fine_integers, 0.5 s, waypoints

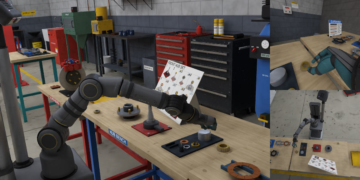R 633 -254 120, 49 40 -78, 63 -77 0, 8, tips 14 24 105, 14 51 105, 5 37 60. Base. Camera -144 -1150 639, 43 86 -28, 88 -47 -7
63300,-25446,11968,-26056,-9273,-9201,763,1357,2364,10488,1431,5116,10472,549,3657,5970,0,0,0

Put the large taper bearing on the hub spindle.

67497,-27224,5906,-26147,-9177,-9296,3749,1292,308,10419,1275,7588,10500,510,3658,6289,-4,6,1
